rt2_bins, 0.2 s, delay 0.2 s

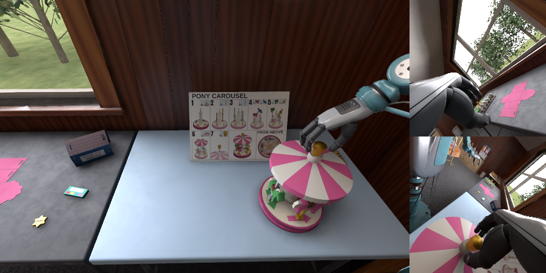R 351 -450 294, 0 0 -100, 43 90 0, 48, tips 15 15 124, 21 79 125, 4 78 125. L 388 484 256, 57 31 -76, -67 -36 -65, 38, tips 15 -20 125, 21 -74 126, 4 -74 126. Base. Head -22 41. Camera 134 -31 646, 70 -28 -66, -37 -93 0

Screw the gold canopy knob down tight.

0 128 128 138 128 128 128 126 128 128 128 128 128 128 128 128 128 128 128 128 128 128 128 154 128 128 128 128 128 128 128 128 128 128 128 128 128 128
